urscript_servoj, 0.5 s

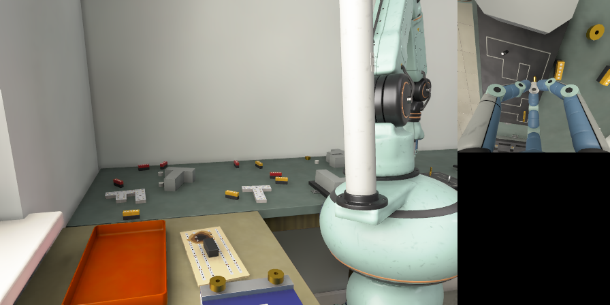R joints 84 29 125 18 26 -51, 21 -397 64, 0 0 -100, 66 -75 0, 12, tips 0 -14 146, 12 7 146, -12 7 145. Torso joints 280. Base. Camera -327 775 381, 70 -67 -25, -70 -72 0
servoj([1.4616, 0.5056, 2.1833, 0.3083, 0.4580, -0.8886])
rq_move(234)
set_thumb([0.000, -0.014, 0.146])
set_index([0.012, 0.007, 0.146])
set_middle([-0.012, 0.007, 0.145])
set_torso([0.280])
set_base([0.000, 0.000, 0.0000])

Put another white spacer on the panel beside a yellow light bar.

servoj([1.4577, 0.5191, 2.1801, 0.3110, 0.4441, -0.8875])
rq_move(255)
set_thumb([0.000, -0.006, 0.142])
set_index([0.000, 0.001, 0.139])
set_middle([-0.001, 0.001, 0.139])
